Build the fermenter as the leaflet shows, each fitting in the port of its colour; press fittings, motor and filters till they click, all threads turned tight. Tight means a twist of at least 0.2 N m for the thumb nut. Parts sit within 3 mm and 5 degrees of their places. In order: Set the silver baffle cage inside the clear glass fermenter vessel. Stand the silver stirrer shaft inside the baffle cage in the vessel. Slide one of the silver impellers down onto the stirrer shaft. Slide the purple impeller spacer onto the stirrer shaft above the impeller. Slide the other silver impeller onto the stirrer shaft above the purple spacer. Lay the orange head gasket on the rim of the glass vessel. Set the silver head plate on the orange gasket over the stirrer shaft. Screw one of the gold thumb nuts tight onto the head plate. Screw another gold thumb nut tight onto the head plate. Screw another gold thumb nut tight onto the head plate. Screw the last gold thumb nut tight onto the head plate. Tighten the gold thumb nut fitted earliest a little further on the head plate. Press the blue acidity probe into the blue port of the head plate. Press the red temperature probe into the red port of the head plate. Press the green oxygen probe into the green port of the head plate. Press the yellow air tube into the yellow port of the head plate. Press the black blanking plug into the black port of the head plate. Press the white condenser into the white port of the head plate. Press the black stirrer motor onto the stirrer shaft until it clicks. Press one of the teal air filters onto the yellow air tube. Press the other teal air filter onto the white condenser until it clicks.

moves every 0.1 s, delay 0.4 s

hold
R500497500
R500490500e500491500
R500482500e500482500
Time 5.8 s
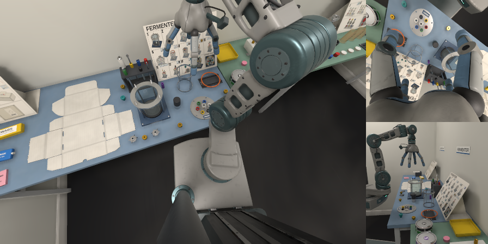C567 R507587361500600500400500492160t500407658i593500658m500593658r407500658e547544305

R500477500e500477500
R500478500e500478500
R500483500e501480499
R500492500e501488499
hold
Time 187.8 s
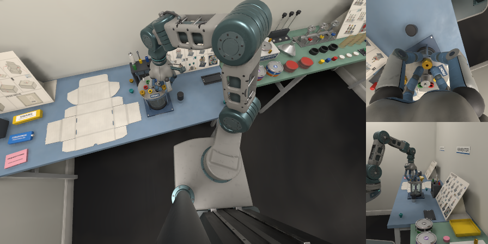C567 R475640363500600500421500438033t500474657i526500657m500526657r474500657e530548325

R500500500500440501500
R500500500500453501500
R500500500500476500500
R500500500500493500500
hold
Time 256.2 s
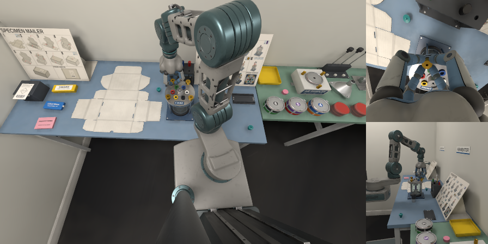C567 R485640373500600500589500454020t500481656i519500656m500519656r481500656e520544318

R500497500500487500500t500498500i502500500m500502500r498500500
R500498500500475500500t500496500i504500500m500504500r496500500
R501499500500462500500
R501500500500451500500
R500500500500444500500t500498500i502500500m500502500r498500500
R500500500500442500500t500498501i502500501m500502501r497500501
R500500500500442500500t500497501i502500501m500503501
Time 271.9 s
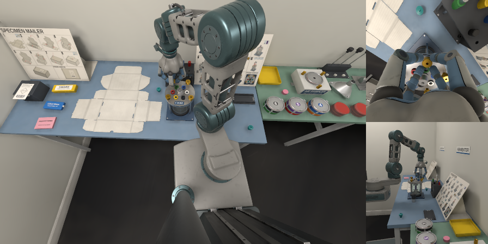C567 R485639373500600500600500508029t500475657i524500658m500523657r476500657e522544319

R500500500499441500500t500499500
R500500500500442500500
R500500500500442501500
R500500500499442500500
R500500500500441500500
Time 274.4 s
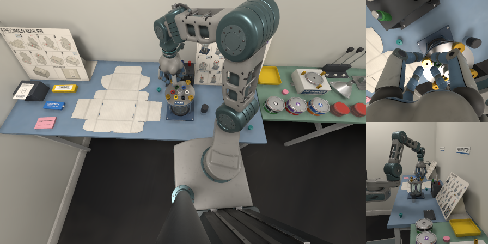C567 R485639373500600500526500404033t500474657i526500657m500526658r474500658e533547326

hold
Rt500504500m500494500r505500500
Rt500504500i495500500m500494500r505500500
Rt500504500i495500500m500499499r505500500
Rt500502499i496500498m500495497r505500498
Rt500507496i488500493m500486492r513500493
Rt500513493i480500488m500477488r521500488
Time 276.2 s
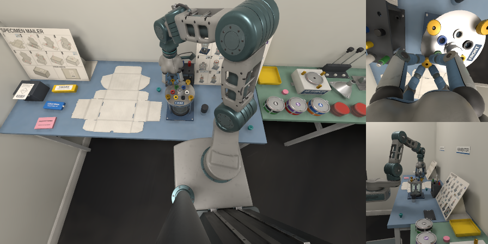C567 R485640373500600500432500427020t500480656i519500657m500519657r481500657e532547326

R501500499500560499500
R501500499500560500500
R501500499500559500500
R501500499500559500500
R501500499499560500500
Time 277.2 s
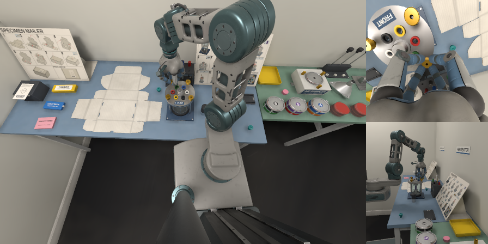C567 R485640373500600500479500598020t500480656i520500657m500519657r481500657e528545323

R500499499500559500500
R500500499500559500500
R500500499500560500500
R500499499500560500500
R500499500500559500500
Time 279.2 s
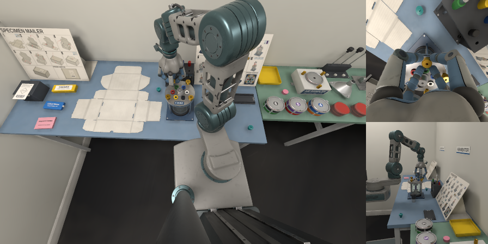C567 R485640373500600500600500507028t500475657i524500657m500523658r477500657e523544319

R500500500499444500500r499500500
R500500500500444500500
R500500500500444500500
R500500500499444500500
R500500500499444500500
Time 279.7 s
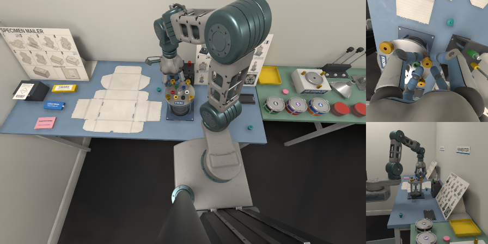C567 R486640373500600500545500589033t500474658i525500657m500526658r474500657e526544321

R500500500500444500500
R500499500500444500500
R500500500500443500500
R500500500499443500500
R500500500499444500500
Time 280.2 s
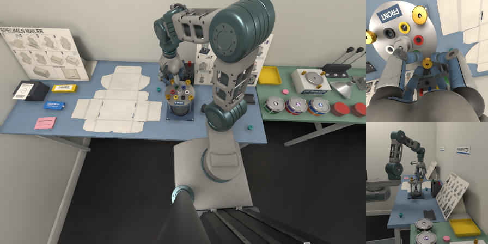C567 R485640373500600500447500585033t500474658i526500657m500526658r474500657e528545323

R500500500500444500500
R501500500500444500500
R500500500500444500500
R500500500500444500500
R500500500500444500500
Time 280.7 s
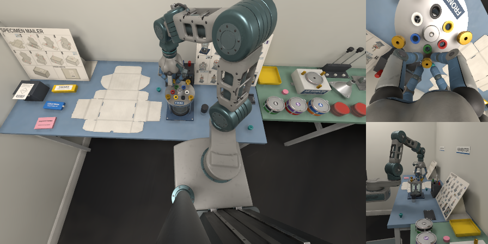C567 R485640373500600500400500498033t500474658i526500657m500526658r474500657e530546325

R500500500500443500500
R500500500500443500500
R500500500500447500500
R500499500500467500500
R500500500500488500500
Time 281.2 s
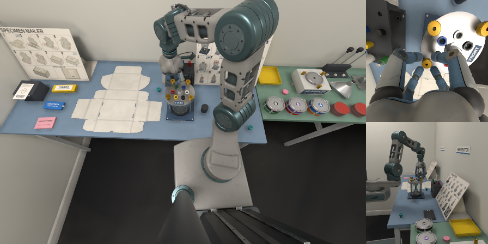C567 R485640373500600500450500414033t500474658i526500657m500526658r474500657e532546326

R500500500500498500500
hold
hold
Rt500506500i495500500m500495500r505500500
hold
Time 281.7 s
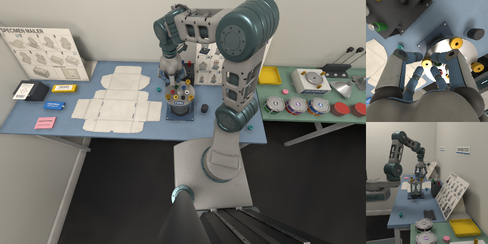C567 R485640373501600500508500400033t500474658i526500657m500526658r474500657e533547326

Rt500506500m500495500r505500500
Rt500506500i495500500m500495500r505500500
Rt500500499i495500500m500495500r501500500
Rt500502499i499500500m500498500r501500500
Rt500516491i480500488m500478487r522500488
Rt500530482i462500472m500460471r540500471
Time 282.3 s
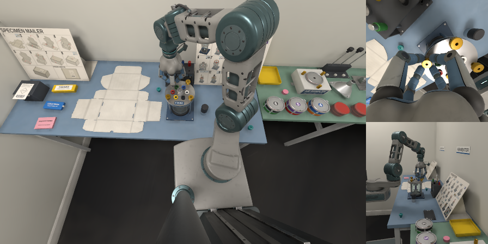C567 R485640373500600500508500400023t500479658i521500657m500521658r478500658e533547326

R500500499500502500500t500537472i452500456m500450454r550500455
R500499499500514500500t500536474i453500458m500451456r549500457
R500499499500528500500r548500457
R500499499500542500500
R500499499500551500500
R500499499500555500500
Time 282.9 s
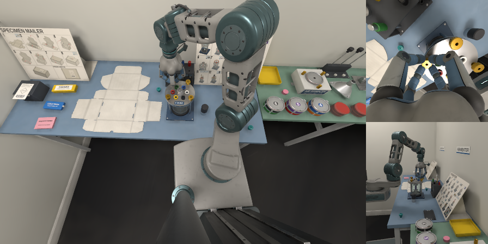C567 R485640373500600500507500400018t500482657i518500656m500518657r481500657e533547326

R500499500500556500500e501499500
R500499500500556500500
R500499500500556500500
R500499500500556499500
R500499500500556499500
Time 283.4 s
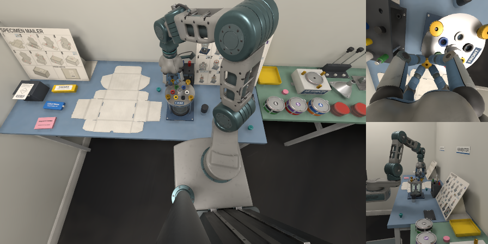C567 R485640373500600500437500423018t500482657i518500656m500518657r481500657e532546325

R501499500500556500500
R501499500501556500500
R501499500500557500500
R501499500500557500500t500535475m500451455
R501499500500556499500
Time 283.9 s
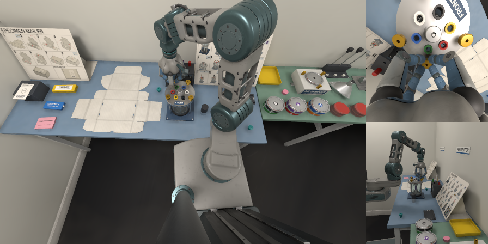C567 R485640373500600500401500513018t500482657i518500656m500518657r481500657e531546325

R501499499500556499500
R501499499500556500500
R501499499500556500500
R501499499500556500500
R501499499500555500500e497500498
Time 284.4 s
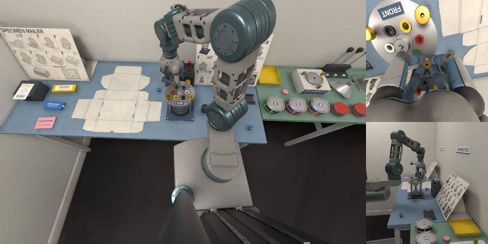C567 R485640373500600500460500592018t500482657i518500656m500518657r481500657e529545323

R501499499500548500500
R501499499499541500500
R501499499500537500500
R501499499500536500500
R501499499500536500500
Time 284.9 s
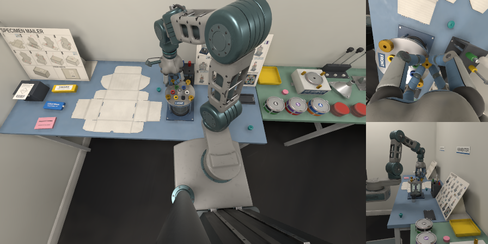C567 R485640373500600501557500582018t500482657i518500656m500518657r481500657e526544321

R501499499500536500500
R501499499500537500500
R501499499500537500500
R501499499499537500500t500534476i453500457m500451454
R501499499500535500500
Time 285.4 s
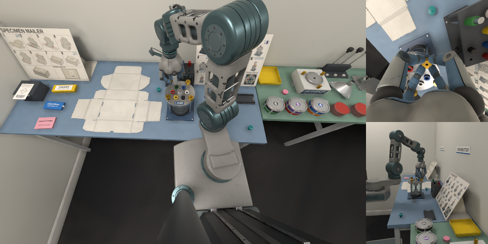C567 R485640373500600500596500527018t500482657i518500656m500518657r481500657e524544320

R501499499500523500500
hold
hold
hold
R500498499t500519490i472500482m500471481r528500482
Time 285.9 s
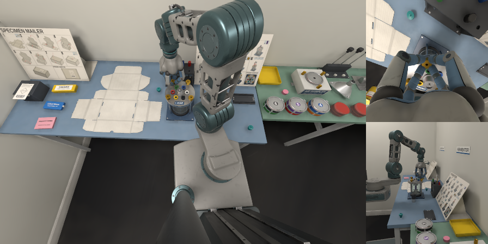C567 R485640373500600500593500464018t500482657i518500656m500518657r481500657e521544318

Rt500499500i499500500m500499500r499500500
Rt500498500i502500500m500502500r498500500
Rt500496500i504500500m500504500r496500500
Rt500497499i503500499m500504499r496500499
Ri502500499
Rm500503500r499500500
Rt500499500i502500500r499500500
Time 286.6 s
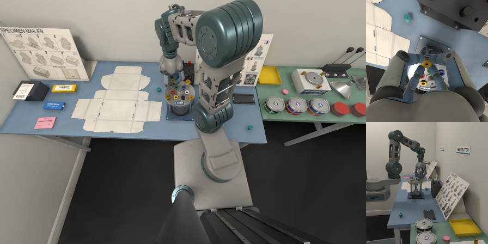C567 R485640373500600500590500457022t500479657i520500657m500520658r479500657e521544318

Rt500498501i502500501r499500501
Ri502500501m500501500
R500496500
R500491500
R500485499i501500500
R500481497
R499480492500492500500
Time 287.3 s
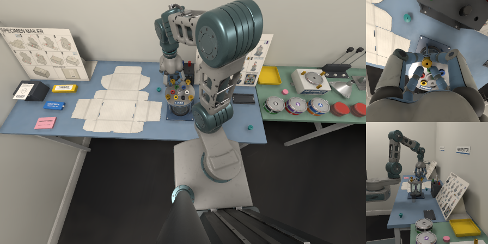C567 R485640373500600500590500456031t500475657i525500657m500525657r475500657e521544318

R497482486500479500500
R495485479500464499500e514499489
R494490474499452499500
R494493473499444500500
R494494474499442500500
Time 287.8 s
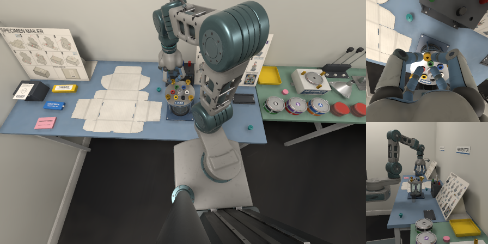C567 R485632371500600500592501460032t500474657i526500657m500526657r474500657e523543314

R495494476499442500500
R496496478499442500500
R496499481499442500500
R496504484499442500500
R497509488499444500500
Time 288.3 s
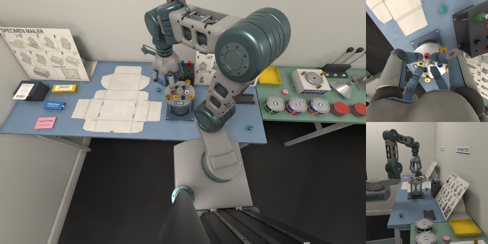C567 R482627359500600501590500543032t500474657i526500657m500526657r474500657e531543308

R499512494499449500500
R500512498500459500500
R500511500500471501500
R500508500500483500500
hold
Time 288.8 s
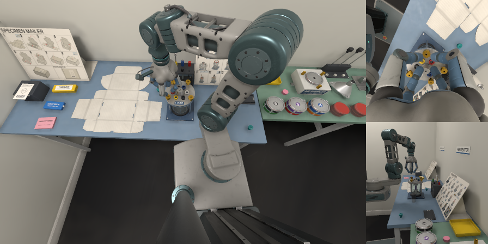C567 R480627349500600500507500600032t500474657i526500657m500526657r474500657e536543308

R500501500500499500500
R500500500
hold
hold
R500502500500495500500
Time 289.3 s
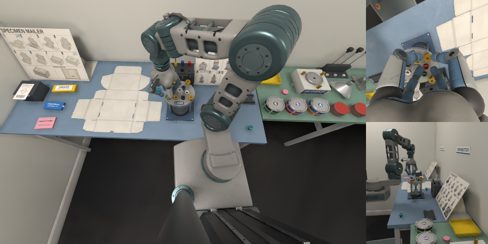C567 R480632349501600500461500592032t500474657i526500657m500526657r474500657e536543310

R500504500500490500500
R500505500500487500500
R500506500499486500500
R501506500499488500500
R501506501500492500500
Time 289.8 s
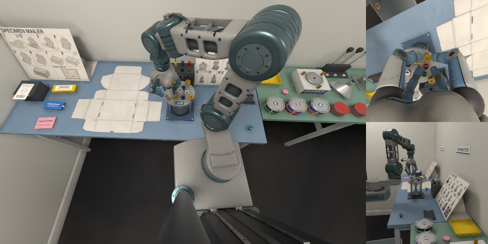C567 R480632349500600500459500591032t500474657i526500657m500526657r474500657e536543310

R500506500
R500506500500499500500
R500506500
R500505500
R500504500
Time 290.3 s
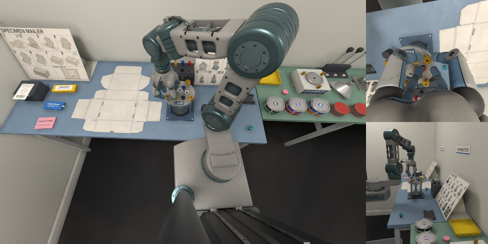C567 R480636349500600500440500580032t500474657i526500657m500526657r474500657e535543311

R500504500
R500504500
R500503500
hold
hold
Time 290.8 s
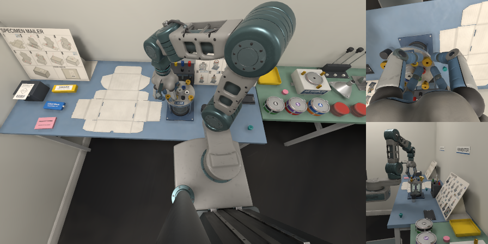C567 R480638349500600500439501580032t500474657i526500657m500526657r474500657e534543312

hold
hold
hold
R500501500
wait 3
Rt500505500i496500500m500496500r505500500
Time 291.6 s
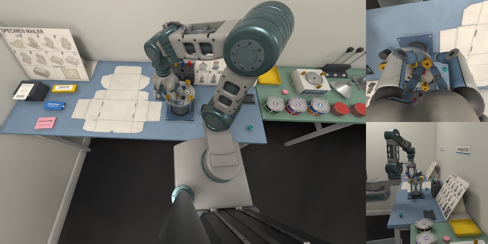C567 R480640349500600500440500580032t500474657i526500657m500526657r474500657e534543313

hold
Rt500505500i496500500m500496500r505500500
Rt500505500i495500500m500495500r505500500
Rt500499500r501500500
Rt500501499i499500499m500499499r502500499
Rt500515492i479500489m500479488r522500488
Rt500529483i461500472m500461472r541500471
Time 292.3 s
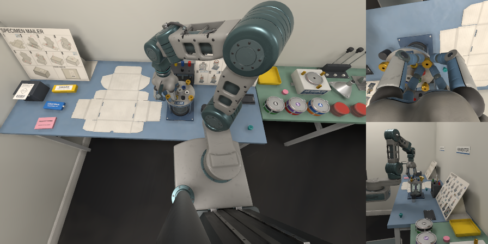C567 R480640349500600500440500580025t500479657i522500657m500522657r478500658e534543313

Rt500536474i452500457m500451457r550500455
Rt500534475r548500456
R500499500500507500500i453500458
R500499500500520500500t500533476r548500457
R501499500500531500500
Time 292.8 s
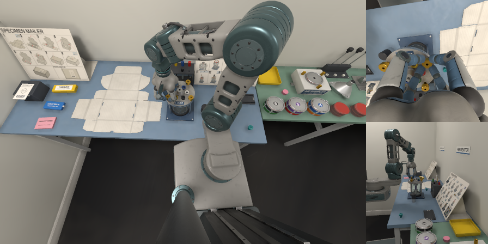C567 R480640349500600500440501580019t500481657i519500657m500520657r481500657e534543313

R501499500500536500500
R501499500500537500500
R501499500500536500500
R501499500500536500500e501501498
R501499500500536500500
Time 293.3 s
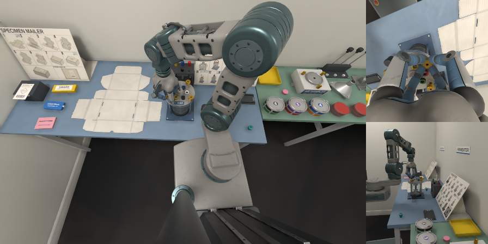C567 R480640349500600500461500592018t500482656i519500656m500519656r482500657e533543312

R501499500500536500500
R501499500500536500500
R501499500500537500500
R501499500500537500500
R501499500500537499500
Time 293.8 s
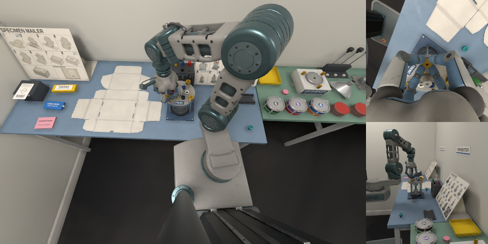C567 R480640349500600500526500596018t500482656i519500656m500519656r482500657e533543310

R501498499500537499500
R502498499500529500500
R502499499500515500500
hold
hold
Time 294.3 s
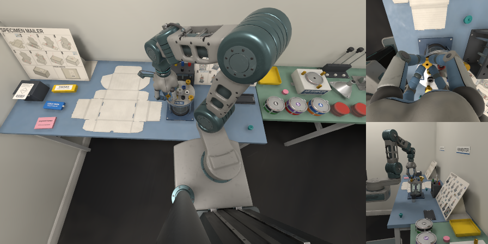C567 R480640349500600500580500560018t500482656i519500656m500519656r482500657e531543308

R501500500500500500500
hold
hold
hold
R500500500500500500500
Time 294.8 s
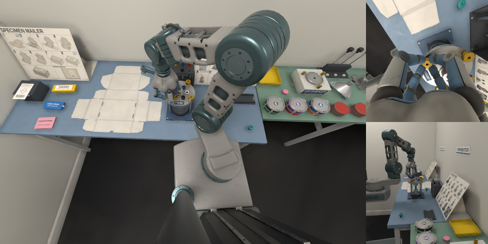C567 R480640349500600500592500538018t500482656i519500656m500519656r482500657e530543307

hold
hold
hold
Rt500531478i455500460m500454460r546500459
R501499500500502500500t500516492i475500485m500474485r526500485
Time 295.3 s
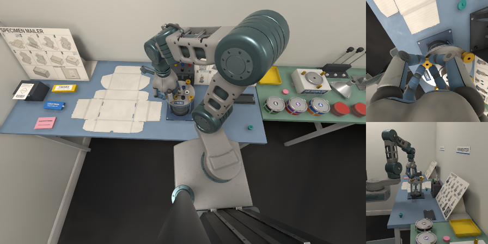C567 R480640349500600500592500540018t500482656i519500656m500519656r482500657e530543307

R502498500500503500500t500499500i501500500m500501500r499500500
R502498500500503500500t500498500i502500500m500502500r498500500
Rt500496500i504500500m500504500r496500500
Rt500498499
hold
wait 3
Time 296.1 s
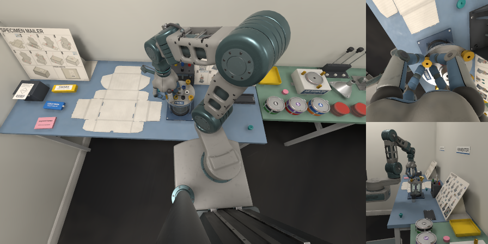C567 R481640349500600500593500538024t500478657i522500657m500521657r479500657e530543307

hold
R500490501
R501474503
R504467516500499500500t500499501m500501500r498500500
R509470535500496500500t500498501i501500500
R514479552500493500500t500498501i502500500m500502500r498500500
R516489560500490500500t500498501i502500501
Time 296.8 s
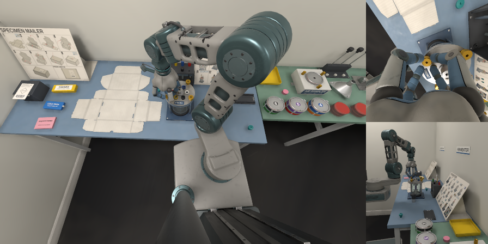C567 R481637349500600500593500538027t500477656i524500657m500524657r477500657e531543306

R517495562500489500500m500501501
R516496562500489500500r499500500
R517496562500489500500
R517496563501490500500
R516498562501490500500
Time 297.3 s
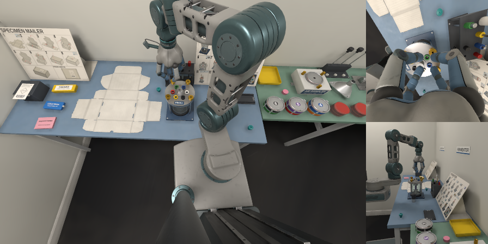C567 R486625371500600500588500548032t500475657i525500657m500525657r475500657e529543313

R516501560501489500500
R513511550501491500500
R509523537
R505529521
R502528509
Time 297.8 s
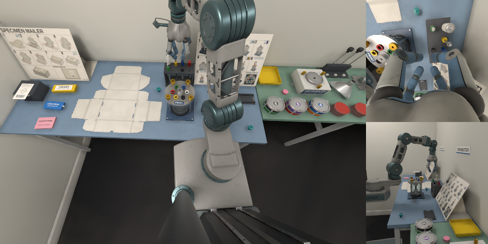C567 R495623404500600499577501564032t500474658i526500658m500526658r474500657e524549336

R501520502
hold
R500502499
hold
hold
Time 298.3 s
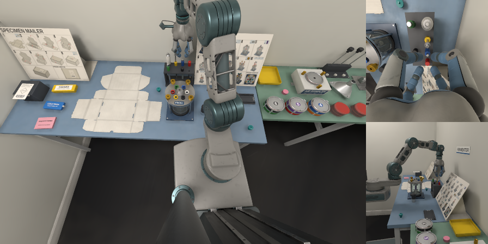C567 R498635417500600499573500568032t500474658i526500658m500526658r474500657e522557351

R499509500
R498522501
R499529500
R499528500
R500519499
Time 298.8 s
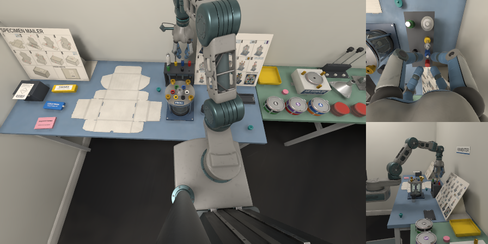C567 R498636417500600500573500568032t500474658i526500658m500526658r474500657e522558351

hold
R500501500
hold
Rt500501500i498500500m500498500r501500500
Rt500505500i494500500m500494500r504500500
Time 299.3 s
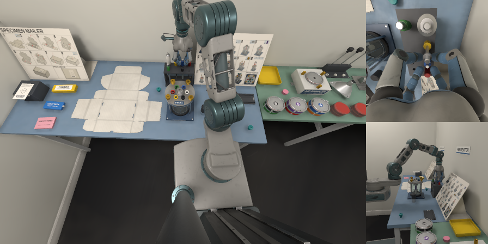C567 R498648417500600500573500568032t500474658i526500658m500526658r474500657e521560353

hold
Rt500505500i494500500m500494500r504500500
Rt500505500i494500500m500494500r504500500
Rt500505500i494500500m500494500r504500500
Rt500505500i494500500m500494500r504500501
Rt500501499i499500499m500499499r505500500
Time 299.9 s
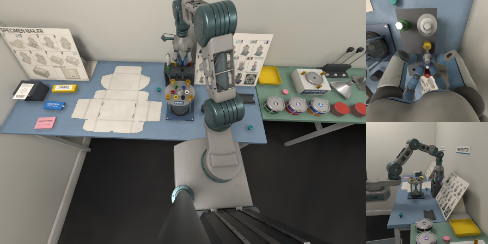C567 R498648417500600500573500568023t500479658i521500658m500521658r477500657e521560353

Rt500500499r505500500
Rt500503499i496500498m500495498r502500499
Rt500506498i490500496m500490496r505500497
Rt500508497i487500495m500487495r508500495
hold
R500490500i489500495
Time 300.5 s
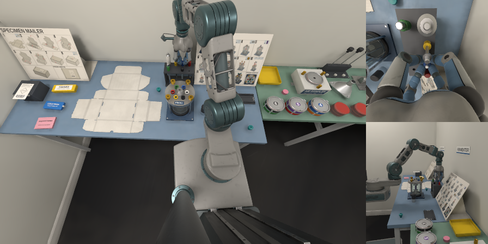C567 R498648417500600500573500568016t500482658i517500658m500517658r483500658e521560353

R500475500r509500496
R500459500
R500449500
R501443500500500500500t500508497i488500495m500488494
R501440499t500509496i487500494m500486493r511500495
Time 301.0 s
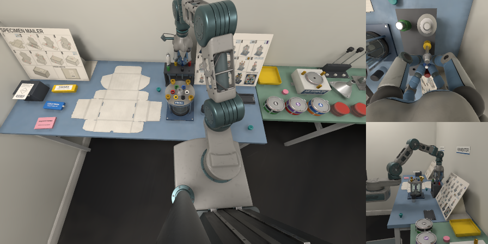C567 R498647417500600500573500568013t500484658i516500658m500516658r483500657e521560353

R500443489500502500500i486500493m500485493r512500494e503494492
R500450475499506500500
R502459461499510500500m500485492
R502469450500513500500
R501475445500515500500
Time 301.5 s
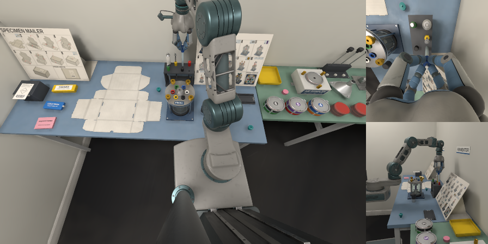C567 R498620417500600501573500568013t500484658i516500658m500516658r483500657e522556349

R502477443499516500500
R501478445499516499500
R501479446499515499500
R502483451499514500500
R502490456499513500500
